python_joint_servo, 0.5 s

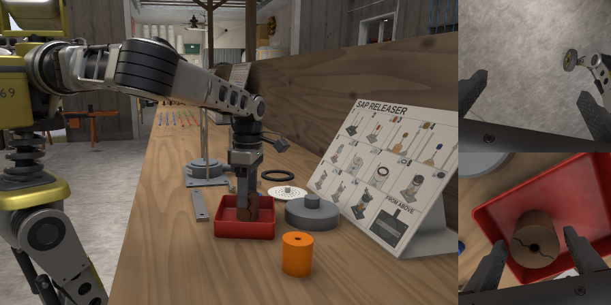R joints 93 96 -110 108 -96 74 -104, 313 -479 58, 0 0 -100, -90 -44 0, 69. L joints 63 132 -61 111 109 -92 -16, 160 553 252, 0 0 -100, 0 -100 0, 110. Torso joints 451. Base. Camera -244 -986 342, 68 70 -23, 71 -70 -1
right.servo_j([1.625, 1.676, -1.918, 1.884, -1.670, 1.291, -1.808])
right.gripper.move(0.069)
left.servo_j([1.107, 2.300, -1.062, 1.938, 1.907, -1.598, -0.279])
left.gripper.move(0.110)
torso.move(0.451)
base.move(0.000, 0.000, 0.000)

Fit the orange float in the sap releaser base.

right.servo_j([1.651, 1.707, -1.859, 1.900, -1.652, 1.374, -1.827])
